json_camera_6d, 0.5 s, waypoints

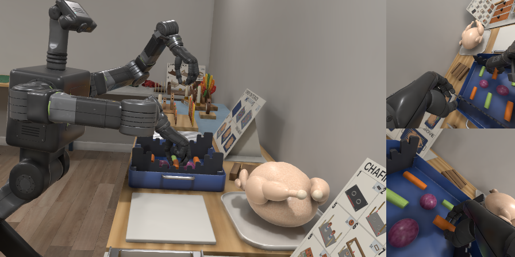R -59 123 1474, -8 98 21, 99 6 9, 15, tips 15 31 124, 24 61 125, 6 61 125, -10 43 56, -22 42 51. L -36 -187 1639, -8 97 21, -87 -17 47, 15, tips 15 -32 124, 21 -62 126, 4 -62 126, -12 -63 121, -28 -65 109. Base. Camera 1349, 8 -97 -21
{"right": {"position": [-0.059, 0.123, 1.474], "rotation": [-0.073, -0.212, 0.975, 0.994, 0.059, 0.088], "gripper": 0.015, "thumb": [0.015, 0.031, 0.124], "index": [0.024, 0.061, 0.125], "middle": [0.006, 0.061, 0.125], "ring": [-0.010, 0.043, 0.056], "little": [-0.022, 0.042, 0.051]}, "left": {"position": [-0.036, -0.187, 1.639], "rotation": [-0.493, 0.145, -0.858, -0.866, -0.175, 0.469], "gripper": 0.015, "thumb": [0.015, -0.032, 0.124], "index": [0.021, -0.062, 0.126], "middle": [0.004, -0.062, 0.126], "ring": [-0.012, -0.063, 0.121], "little": [-0.028, -0.065, 0.109]}, "base": [0.000, 0.000, 0.000]}

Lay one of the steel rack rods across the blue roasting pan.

{"right": {"position": [-0.061, 0.151, 1.478], "rotation": [-0.073, -0.223, 0.972, 0.994, 0.063, 0.089], "gripper": 0.001, "thumb": [0.016, 0.043, 0.120], "index": [0.023, 0.055, 0.123], "middle": [0.006, 0.055, 0.123], "ring": [-0.011, 0.042, 0.056], "little": [-0.021, 0.041, 0.051]}, "left": {"position": [-0.036, -0.187, 1.639], "rotation": [-0.493, 0.145, -0.858, -0.866, -0.175, 0.469], "gripper": 0.015, "thumb": [0.015, -0.032, 0.125], "index": [0.021, -0.062, 0.126], "middle": [0.004, -0.062, 0.126], "ring": [-0.012, -0.062, 0.122], "little": [-0.028, -0.065, 0.109]}, "base": [0.000, 0.000, 0.000]}
